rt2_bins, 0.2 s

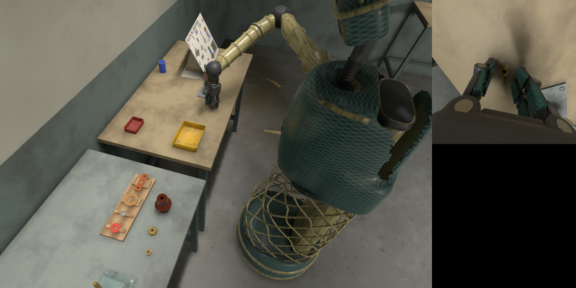R 629 -238 29, 0 0 -100, 86 -51 0, 44. Base. Camera 205 892 1014, 21 -63 -74, -93 -37 5

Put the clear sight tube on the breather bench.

0 127 127 141 135 123 118 64 128 128 128
